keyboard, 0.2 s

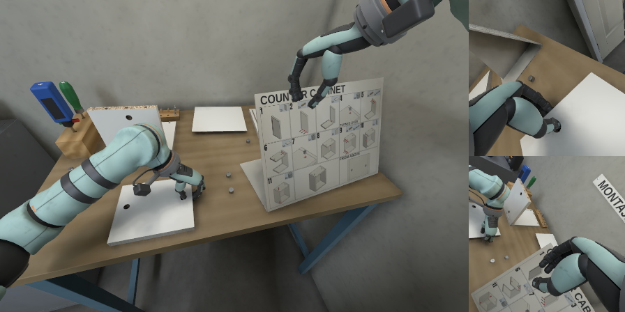R 128 134 298, 0 100 0, -62 0 78, 18, tips 12 24 105, 18 55 105, 4 55 106. L -102 425 290, -13 99 -3, -96 -14 -25, 9, tips 14 -27 104, 17 -47 104, 3 -50 105. Base. Head -14 32. Camera 439, 3 68 73, 100 -5 0

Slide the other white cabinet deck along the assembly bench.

R> x1 L> d22 w4 x9
